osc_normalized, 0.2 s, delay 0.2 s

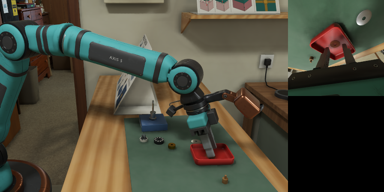R 978 -165 38, 37 -6 -93, 18 98 0, 36. Base. Camera 901 -863 450, -16 92 -35, 99 17 0

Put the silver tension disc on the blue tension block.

[-0.058, 0.127, 0.012, 0.018, 0.051, -0.073, 0.27, 0.000, 0.000, 0.000]
